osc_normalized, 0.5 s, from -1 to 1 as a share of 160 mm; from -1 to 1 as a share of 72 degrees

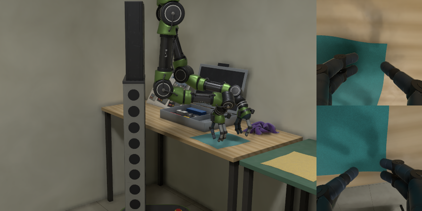R 341 -153 50, 1 1 -100, 52 -85 0, 35, tips 0 -27 146, 12 26 146, -12 26 146. L 506 -53 49, 0 1 -100, 52 -85 0, 37, tips 0 27 145, 12 -26 146, -12 -26 147. Base. Camera -15 -2225 712, 1 97 -23, 100 -1 0

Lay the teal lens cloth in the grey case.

[0.000, -0.004, -0.153, -0.001, 0.003, 0.002, 0.44, 0.000, 0.000, 0.000, 0.000, 0.000, 0.000, 0.000, 0.000, 0.000, -0.005, 0.002, -0.155, -0.005, 0.003, 0.007, 0.42, 0.000, 0.000, 0.000, 0.000, 0.000, 0.000, 0.000, 0.000, 0.000, 0.000, 0.000, 0.000]
